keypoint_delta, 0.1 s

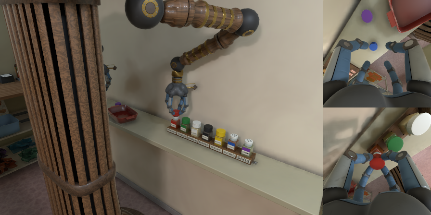R 91 529 1215, 0 100 -1, -61 -1 -79, 41, tips 0 -30 178, 30 0 179, 0 30 178, -30 0 179. L -443 496 1570, 1 100 0, 77 0 -64, 75, tips 0 47 179, 47 0 179, 0 -47 179, -47 0 179. Base. Camera 1531, 0 39 92, 100 -1 0

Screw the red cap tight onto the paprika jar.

R500514501491499487509499511t500512495i480499491m500482491r521500489 L500500500t500500500i500500500m500500500r500500500 B500500500
